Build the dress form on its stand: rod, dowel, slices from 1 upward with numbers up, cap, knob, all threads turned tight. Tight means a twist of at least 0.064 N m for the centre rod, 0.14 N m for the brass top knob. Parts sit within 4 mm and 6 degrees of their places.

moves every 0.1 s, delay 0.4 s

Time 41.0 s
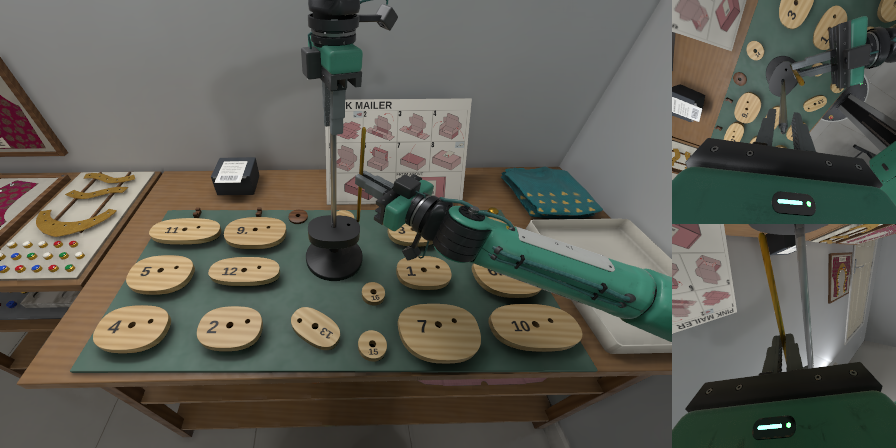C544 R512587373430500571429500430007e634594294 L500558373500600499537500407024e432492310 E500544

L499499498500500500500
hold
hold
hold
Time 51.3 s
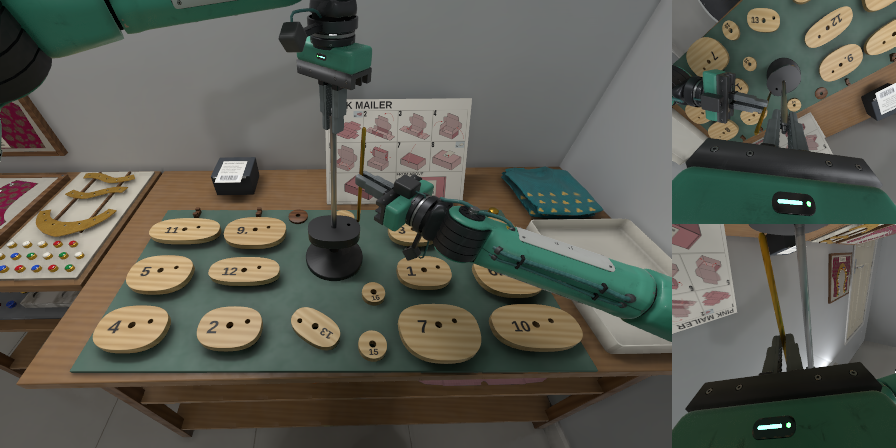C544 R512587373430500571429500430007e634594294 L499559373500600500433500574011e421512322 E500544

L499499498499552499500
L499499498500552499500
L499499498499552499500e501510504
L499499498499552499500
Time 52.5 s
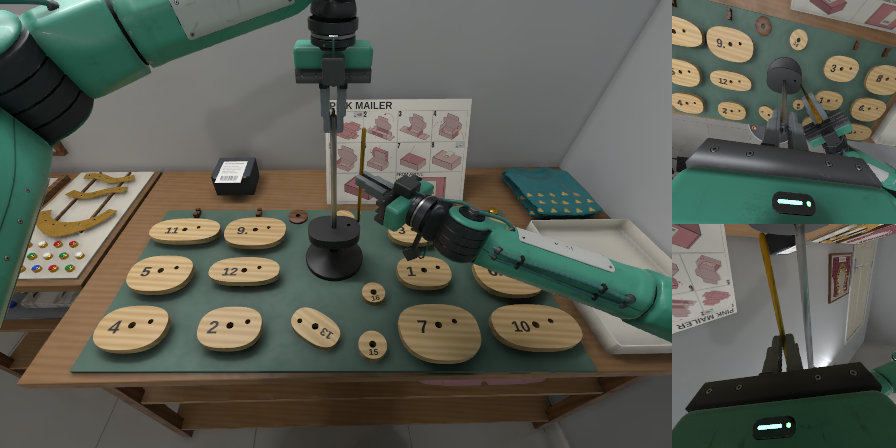C544 R512587373430500571429500430007e634594294 L499559373500600500600500492011e420525328 E500544

L499499499499515500500
L499499499500505500500
hold
hold
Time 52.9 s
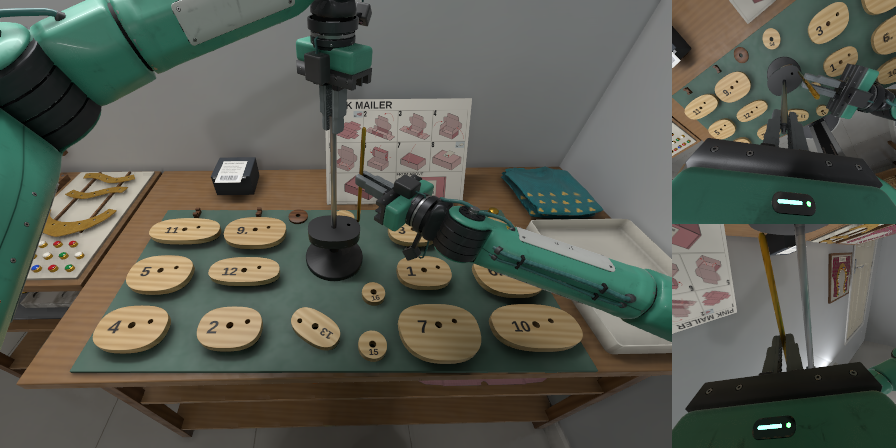C544 R512587373430500571429500430007e634594294 L499559373500600500572500431012e421528329 E500544

hold
L499499499500489500500
L499499499500476500500e501496499
L499499498500463500500
L499498498500453500500e501494498
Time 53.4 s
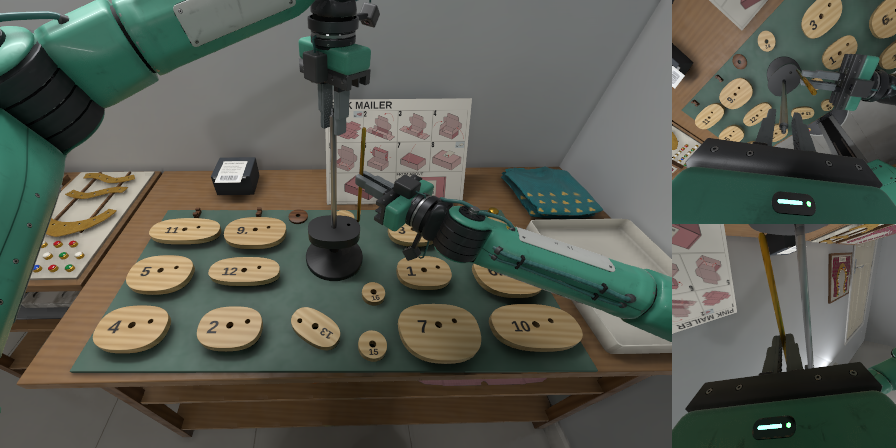C544 R512587373430500571429500430007e634594294 L500559373500600500566500425024e421529329 E500544

L499499498500449500500
L499499499500448500500e501493498
L499499499500448500500
L499499499501448501500
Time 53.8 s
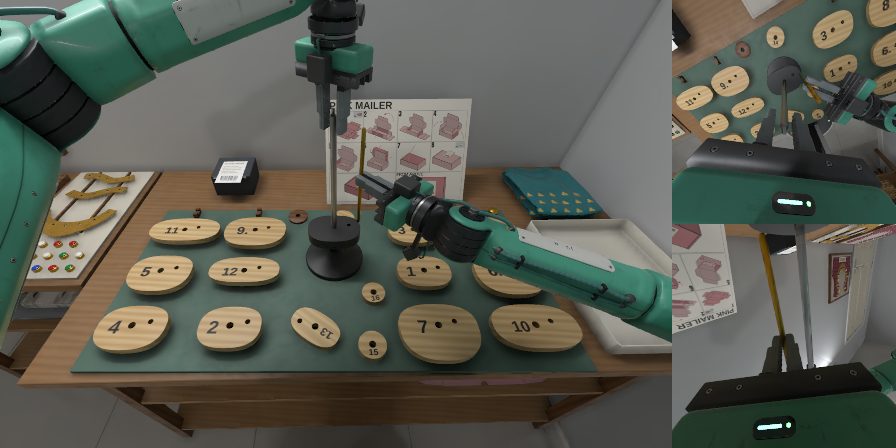C544 R512587373430500571429500430007e634595294 L500559373500600500587500451024e421527328 E500544

L499500498500448501500e502492497
L499499498500448500500
L499498499501447500500e501491496
L499499499500448500500
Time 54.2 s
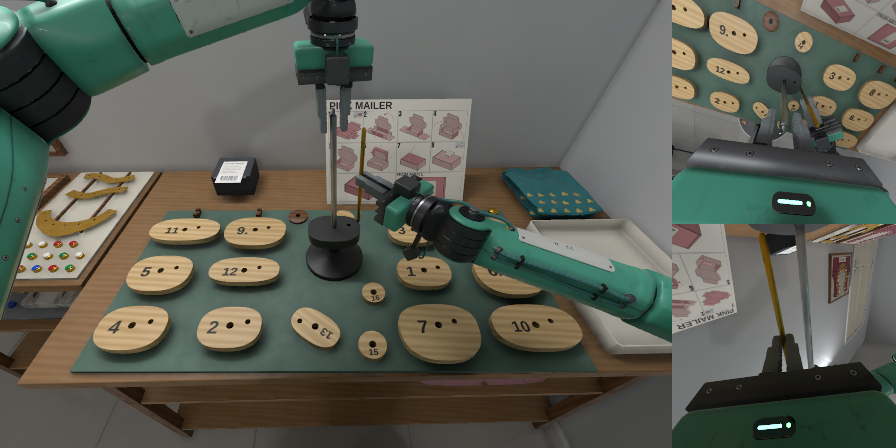C544 R512587373430500571429500430007e634595294 L500559373500600499596500527024e420524327 E500544

L499499499500449500500e503492497
L499499499500448500500
L499499498500448501500e503491496
L499499498500448501500
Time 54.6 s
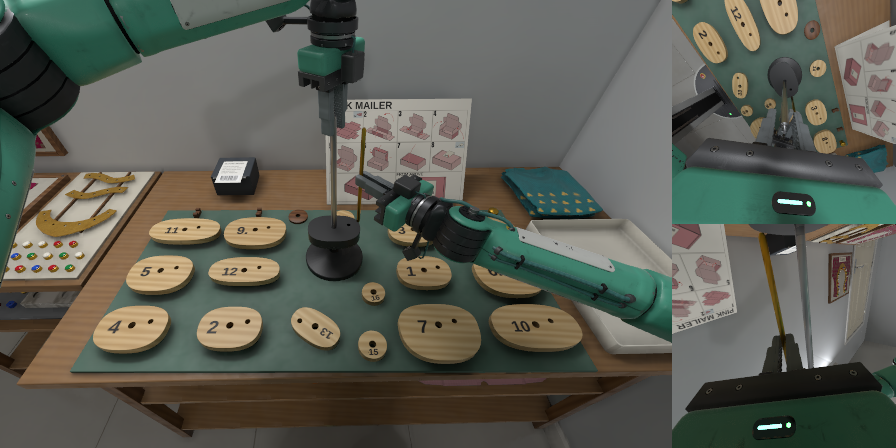C544 R512587373430500571429500430007e634594294 L500559373500600500547500588024e420520326 E500544

L499499499501447500500e503490496
L499499499501448500500
L498499498500448500500e504490495
L499499499500448500500
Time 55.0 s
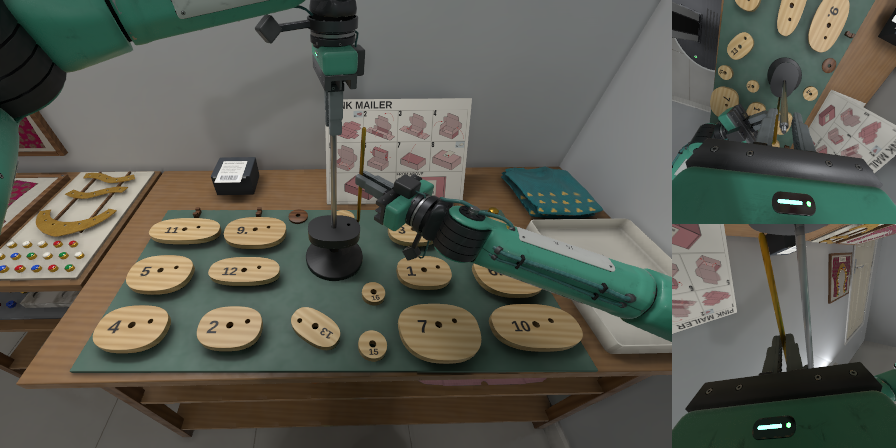C544 R512587373430500571429500430007e635594294 L500559373500600500471500596024e421515324 E500544

L499499499500449500500e506490496
L499499499500448500500
L499499498500448500500e506489494
L499499498501448500500
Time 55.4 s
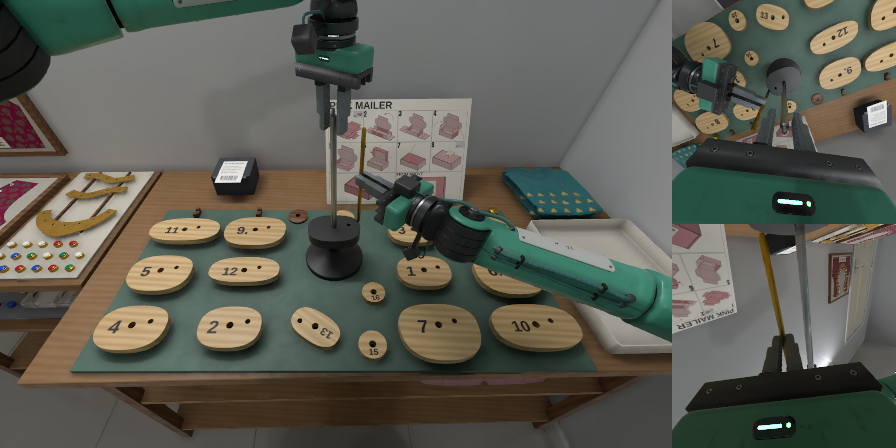C544 R512587373430500571429500430007e635594294 L500559373500600500411500545024e422510321 E500544

L499499498501448501500e508488494
L499499499500448500500
L499499499500448500500e509489493
L498499499500448500500
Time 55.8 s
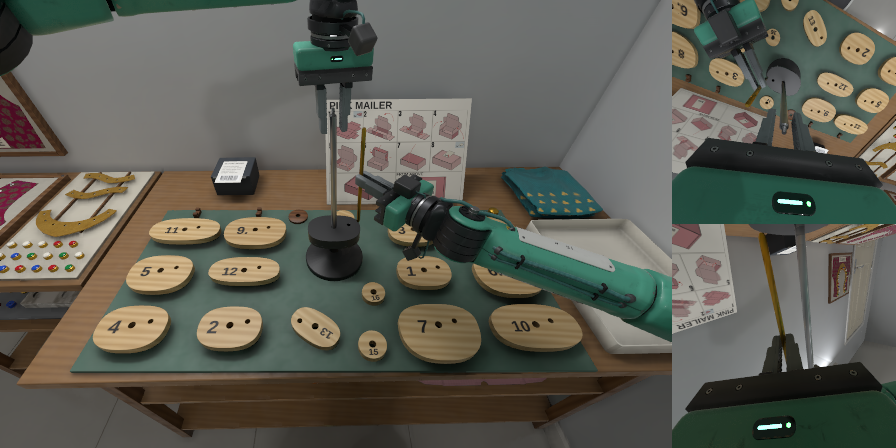C544 R512587373430500571429500430007e635594294 L500559373500600500405500468024e424505318 E500544

L499498498501448501500e511488492
L499499498501450501500
L499499499500460500500e510491494
L499499499500471499500
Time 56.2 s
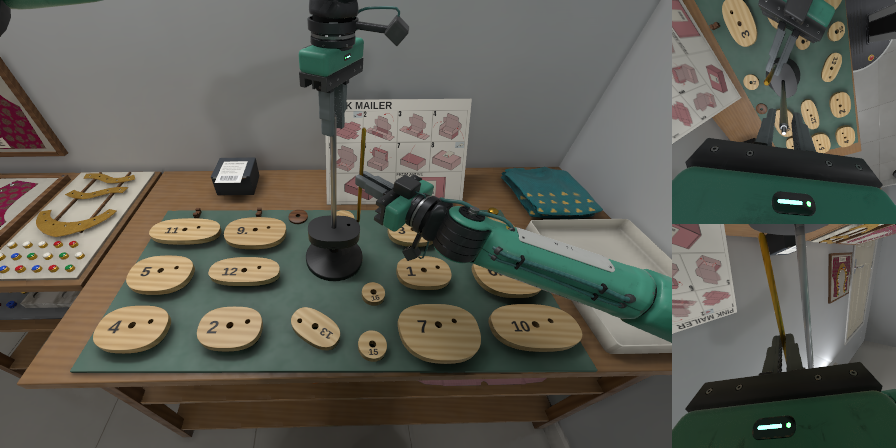C544 R512587373430500571429500430007e634594294 L500559373500600500457500410024e426499315 E500544

L499499499500484500500
hold
hold
L498499498501500500476
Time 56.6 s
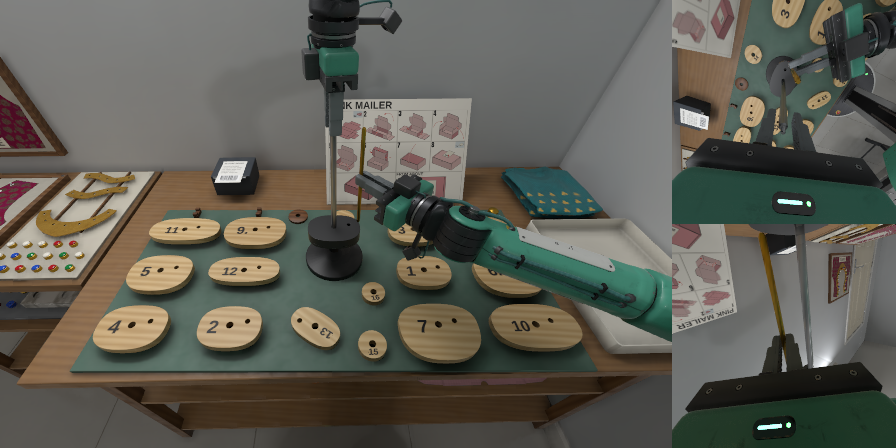C544 R512587373430500571429500430007e634594294 L500559373500600500528500404024e430494311 E500544

hold
L499499499
hold
hold
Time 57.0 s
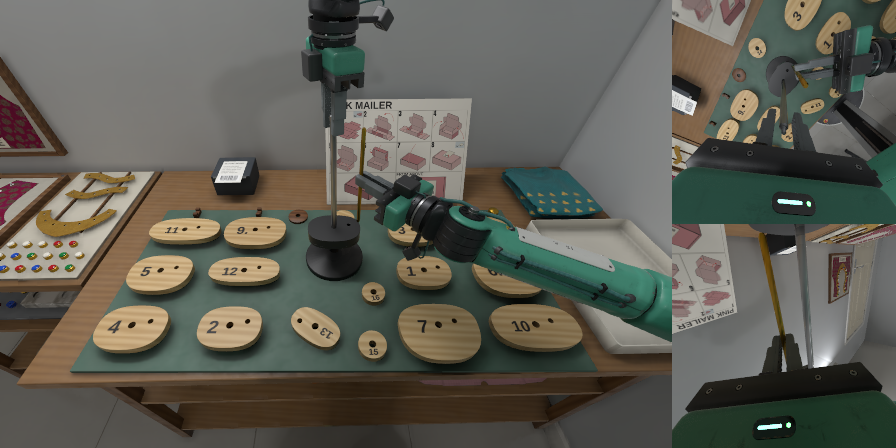C544 R512587373430500571429500430007e634594294 L500559373500600499541500409024e431493310 E500544

hold
L499499498500511499500
L499499498500522499500
L499499499499533499500e495511508
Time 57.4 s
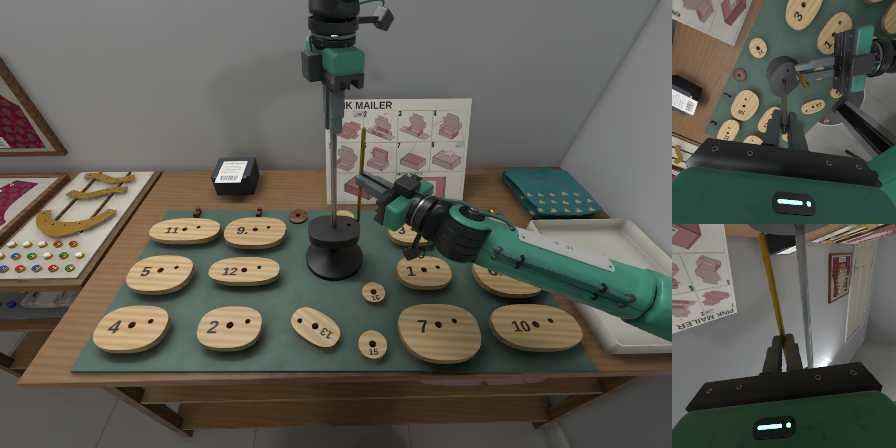C544 R512587373430500571429500430007e634594294 L500559373499600500541500409011e431493310 E500544

L499499498499542499500
L499499498499546499500
L499499498499546499500e494515511
L499499498499547499500
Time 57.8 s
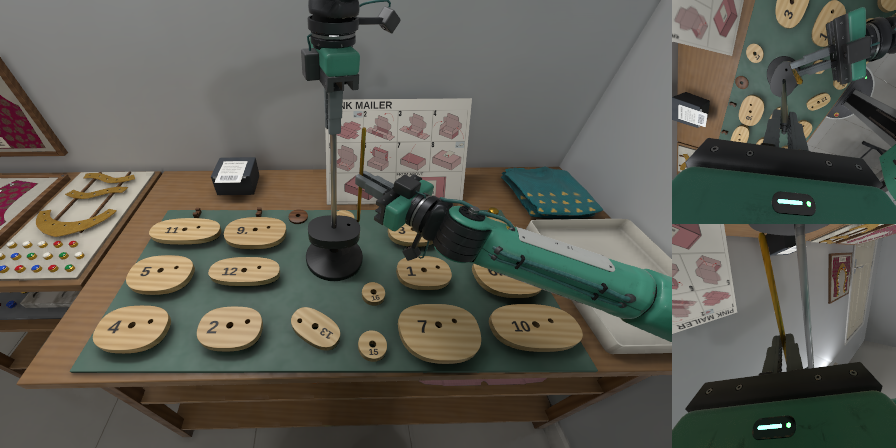C544 R512587373430500571429500430007e634594294 L499559373499600500519500402011e430494311 E500544

L500499498499547499500e496515510
L499499498499547499500
L499499498499547500500e497514509
L499498498499547500500
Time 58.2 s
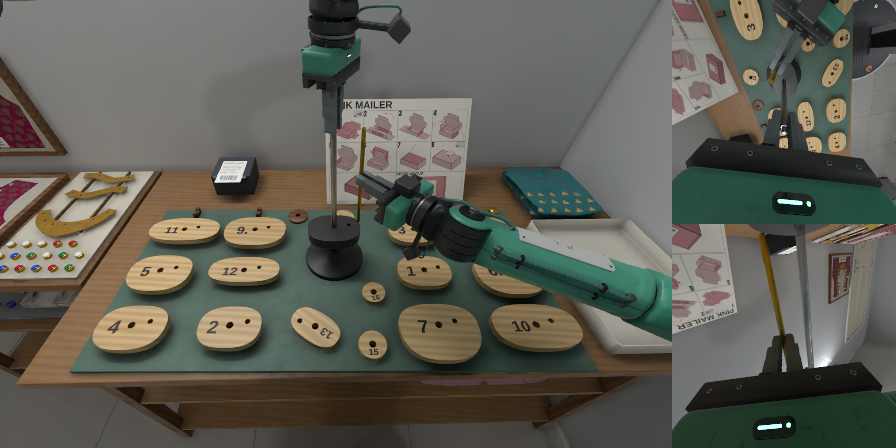C544 R512587373430500571429500430007e635594294 L499559373499600501452501412011e426499314 E500544

L499498498499547500500e498514509
L499498498499547500500
L499498498500546500500e500512507
L499499498500538500500
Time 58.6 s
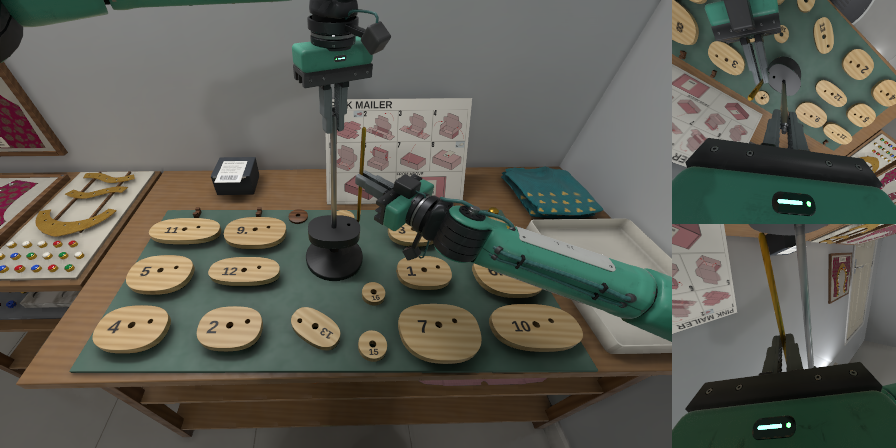C544 R512587373430500571429500430007e635594294 L500559373500600501406500467011e424504318 E500544

L499499499500527500512
L499499499500515500500
hold
hold
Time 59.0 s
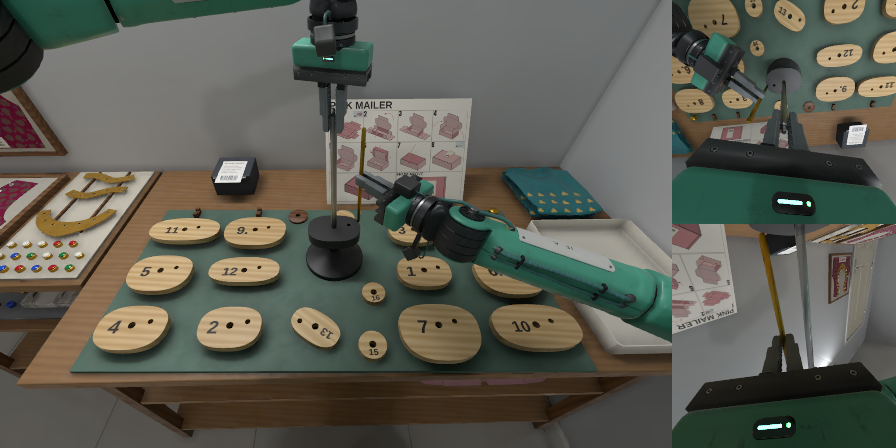C544 R512587373430500571429500430007e635594294 L500559372500600500406500534012e422509321 E500544

hold
hold
R494500500
R488501501 L499496499
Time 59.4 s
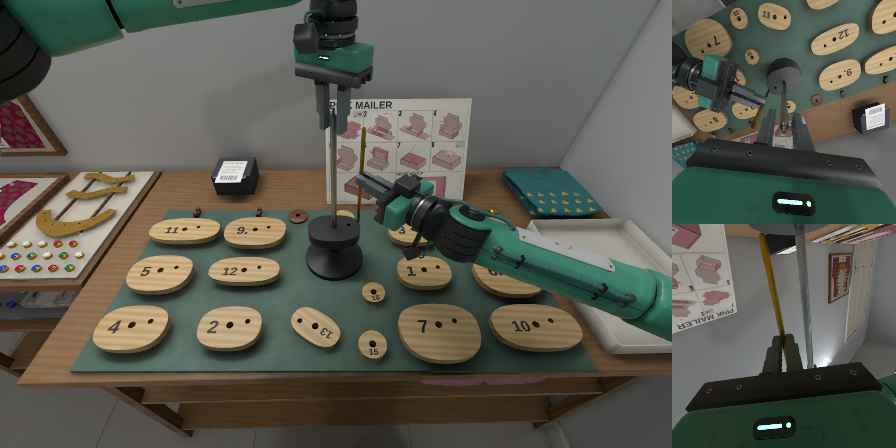C544 R512587373430500571429500430007e635594294 L499559373500600500414500551024e421512322 E500544

R487503501e490505509 L499484499e505493497
R489503501500500501500e491505507 L499473498e507489495
R494504500 L499469497500499500500e507490496
R498507499 L497473496499498500500e504492496
R499508499 L492491491497494499500
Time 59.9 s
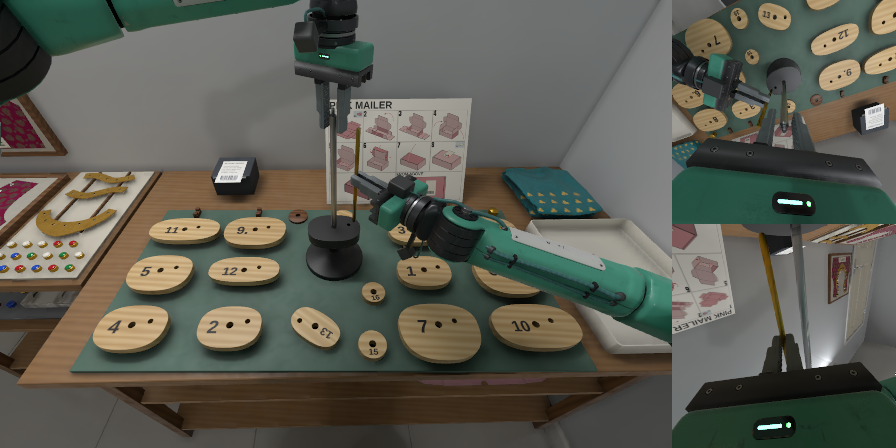C544 R509588374429500571429500429007e633595296 L500558373500600500414500551024e422511322 E500544

R499509499 L487509486496490497500
R498511499 L482521482495486497500
R498512499 L480526479494484497500
R499507499 L480528478493483496500e468512497
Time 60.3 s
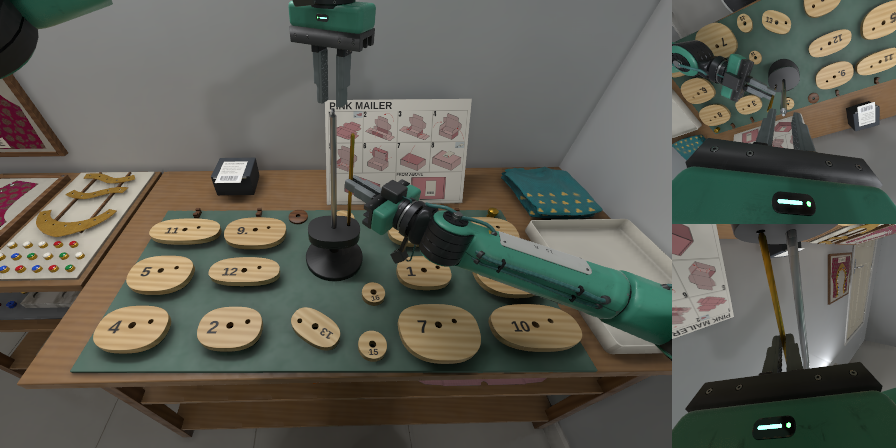C544 R507591374429499571429499429007e630598297 L499547372500600499412501548024e423507319 E500544

L480529478493483496500e468512495
L480529478493483496500e468514494
L480530479493483496500e468516494
L480528480493483496500e468516492
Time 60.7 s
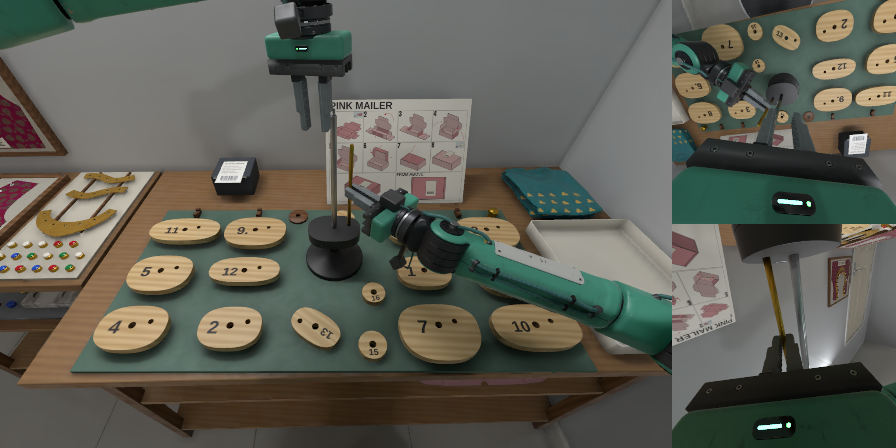C544 R507596374429499571429500429007e629602295 L492557364506599492404508528024e412510318 E500544

L481528480493482496500e469516491
L481528480493483496500e471516490
L480527481493483496500
L480526481493483496500
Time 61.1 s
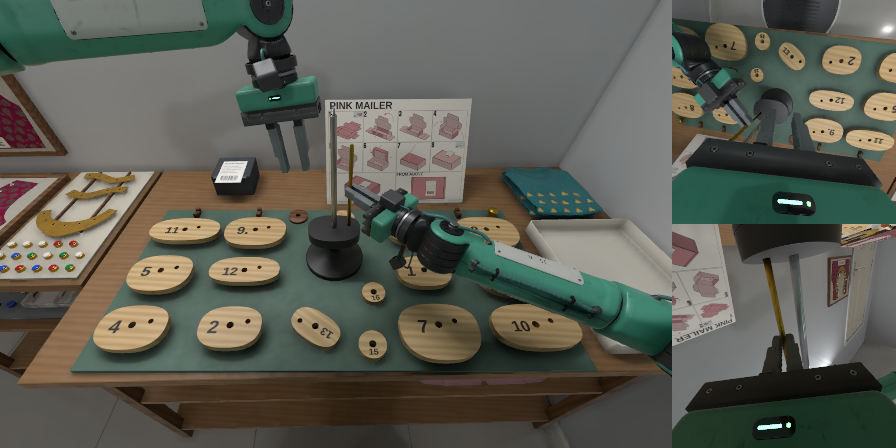C544 R507596374429499571429500429007e629603295 L483570355516597484401516501024e397515315 E500544

L481525482493484496540
L482525482493483496540
L482525482493483497540
L482523482493484496540e477514482
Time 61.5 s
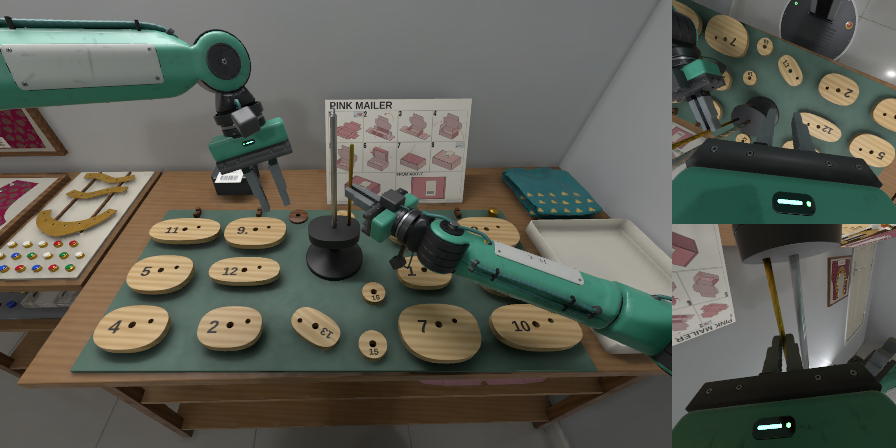C544 R507595374429499571429500429007e629603295 L475583347527594479406521472024e383522310 E500544

L483523483493483496537
L483522484493483496500
L484522484493484496500
L485522484493484496500
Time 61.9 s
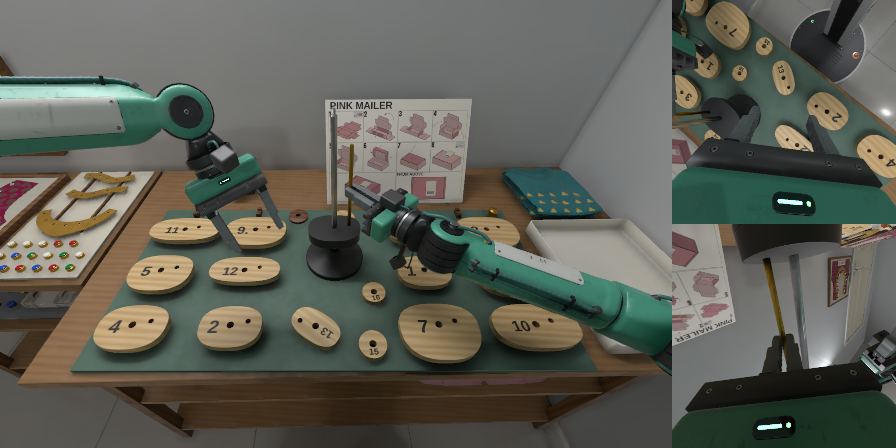C544 R507595374429499571429500429007e630602295 L467594339538590478418521447080e370530303 E500544

R500501499 L485522485493483496500
L486522486493483496500
L488520487493484497500
L489520488493483497500
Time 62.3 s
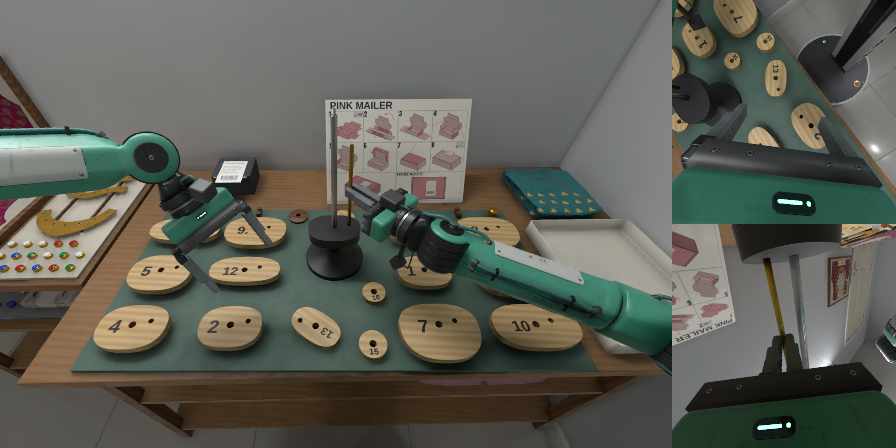C544 R508595375429499571429500429007e630602295 L459605333549585479436519426106e359537293 E500544

L489520490493483496500
L491519491493483496500
L492519492493483496500
L495517493493484496500
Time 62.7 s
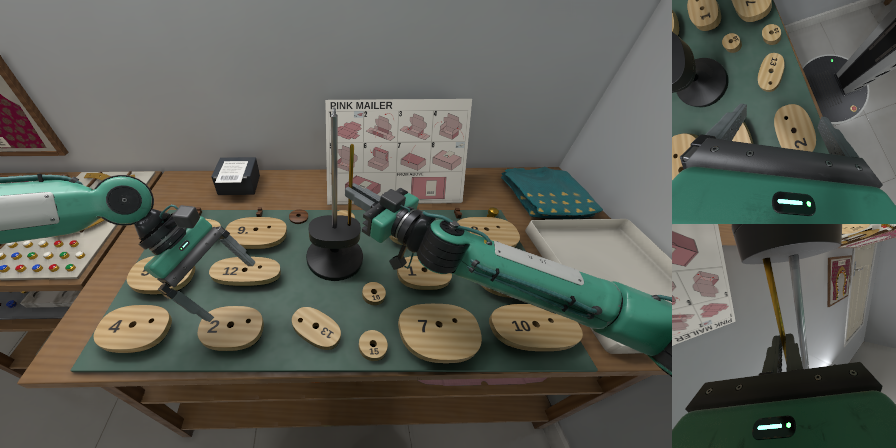C544 R508595375429499571429500429007e630603295 L454614327559579484458513410106e351544282 E500544

L496516495493484497500
L498513498495487498500
L499509499496491498500e497511494
L500505499498494499500e498511495
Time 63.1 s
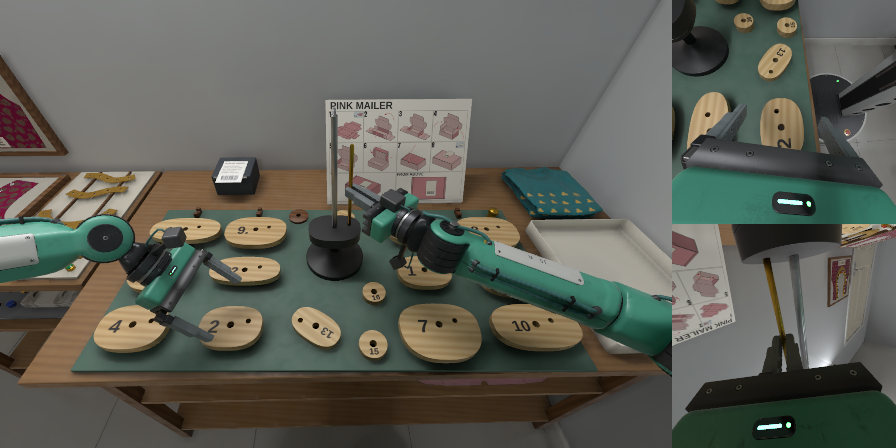C544 R508595375429499571429500429007e630603295 L450622324566575492481506402106e346551273 E500544

L500502499499497499500e499506498
hold
hold
hold
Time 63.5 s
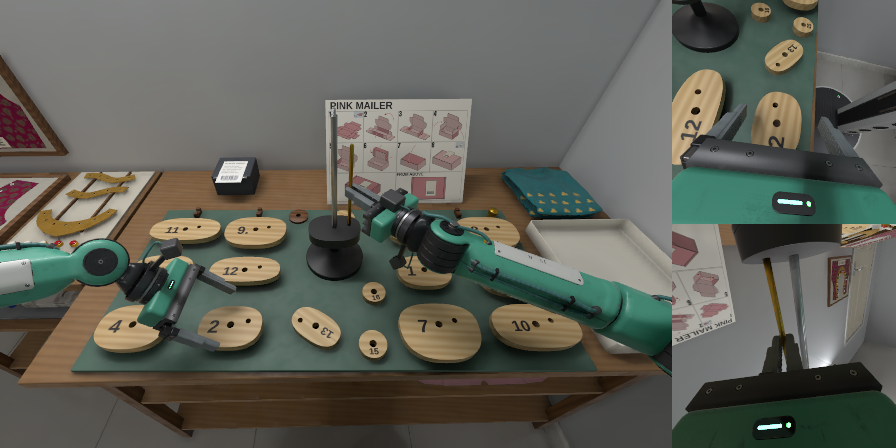C544 R508595375429499571429500429007e630603295 L448629323570571499502497400106e344555268 E500544

hold
hold
L502499499
hold
L502499500
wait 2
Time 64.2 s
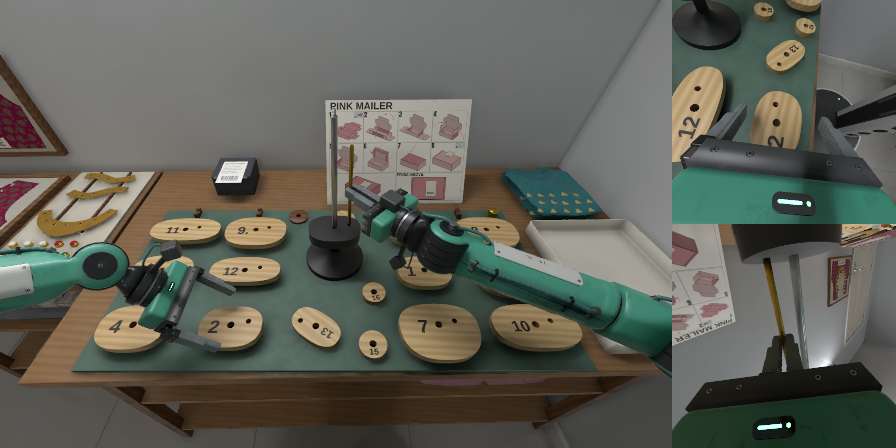C544 R508596375429499571429500429007e630603295 L448630323571571500503496400106e343557267 E500544

hold
R501501498501500501500
R501501497
R501501498501500501500
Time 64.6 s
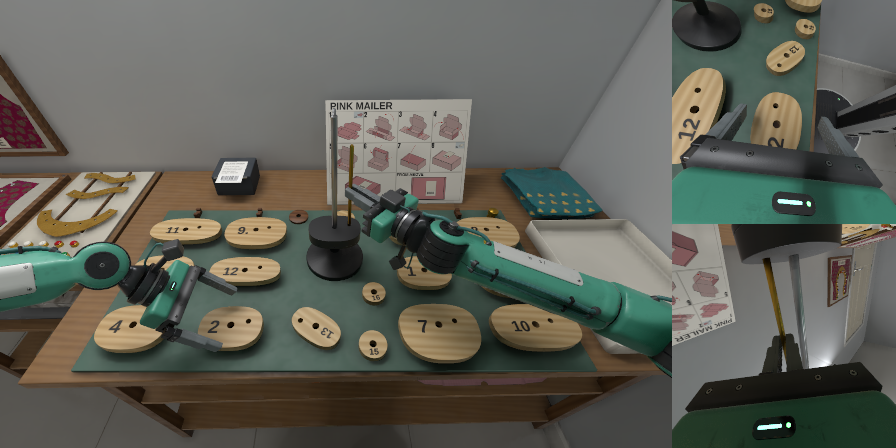C544 R508596375429499571429500429007e630603295 L449630323571571500503496400106e344557268 E500544

R501501499500500500500
hold
R500501499500500500513
R500501499500500500500
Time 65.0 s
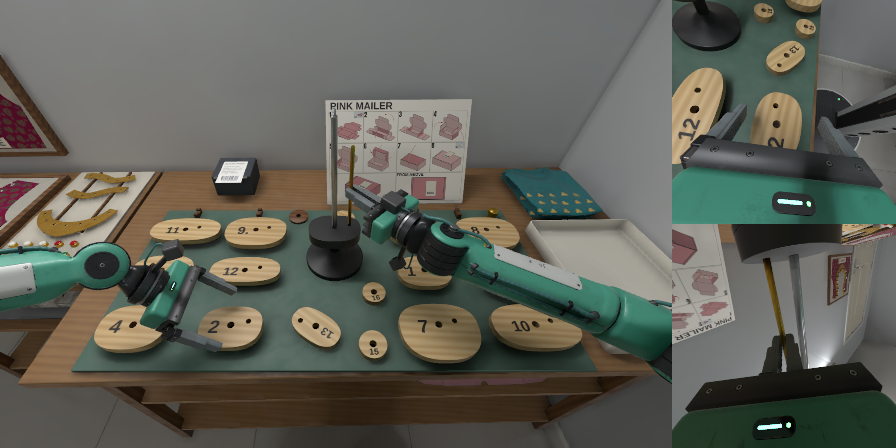C544 R508596374430497571429500430007e629605294 L449630323571571500503496400106e344557268 E500544

hold
R501499498
hold
R502499497
